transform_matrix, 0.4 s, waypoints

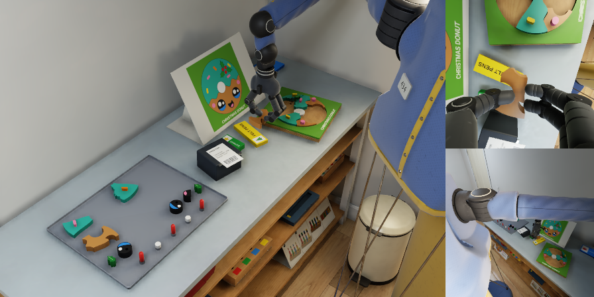R 334 -593 126, -2 4 -100, -70 72 4, 15, tips 0 -20 159, 15 18 161, -15 18 160. Camera 851 949 1276, -18 -76 -63, -98 22 1
matrix: -0.717 -0.697 -0.023 0.334 -0.697 0.716 0.036 -0.593 -0.009 0.042 -0.999 0.126; gripper: 0.015; thumb: 0.000 -0.020 0.159; index: 0.015 0.018 0.161; middle: -0.015 0.018 0.160

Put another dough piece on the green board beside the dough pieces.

matrix: -0.258 -0.966 -0.036 0.261 -0.966 0.257 0.014 -0.624 -0.004 0.039 -0.999 0.126; gripper: 0.000; thumb: 0.000 -0.010 0.154; index: 0.015 0.010 0.157; middle: -0.015 0.011 0.157
